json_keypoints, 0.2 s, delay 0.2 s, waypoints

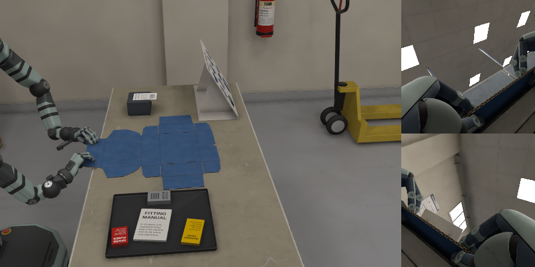R 493 -103 13, 61 70 -36, 25 26 93, 0, tips 13 31 104, 18 41 105, 2 41 103, -11 39 102. L 487 19 10, 69 -63 -36, -27 25 -93, 0, tips 13 -34 104, 18 -44 106, 3 -44 105, -11 -41 102. Base. Camera 862 -1592 975, 5 86 -50, 100 -7 -1
{"right": {"points": [419.3, -187.7, 56.0, 490.3, -105.9, 3.5, 495.3, -100.7, 22.1], "thumb": [12.9, 30.5, 103.6], "index": [17.6, 40.7, 105.0], "middle": [1.9, 40.6, 103.0], "ring": [-10.7, 38.7, 102.0]}, "left": {"points": [403.9, 93.8, 53.4, 483.9, 21.0, 0.4, 489.2, 16.1, 19.1], "thumb": [13.4, -33.8, 103.6], "index": [18.0, -44.2, 106.0], "middle": [3.4, -43.8, 104.9], "ring": [-11.3, -41.5, 102.2]}, "base": [0.0, 0.0, 0.000]}

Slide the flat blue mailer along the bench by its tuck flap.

{"right": {"points": [410.9, -186.2, 56.3, 481.8, -105.1, 2.4, 486.9, -99.8, 20.9], "thumb": [18.7, 66.2, 81.1], "index": [15.1, 15.4, 89.2], "middle": [4.4, 33.7, 99.0], "ring": [-8.8, 32.2, 98.3]}, "left": {"points": [397.3, 94.6, 52.1, 477.2, 22.8, -2.5, 482.8, 17.8, 16.0], "thumb": [18.7, -69.8, 79.8], "index": [14.9, -18.7, 91.2], "middle": [4.3, -31.7, 97.8], "ring": [-9.6, -35.0, 98.8]}, "base": [0.1, -0.7, 0.000]}
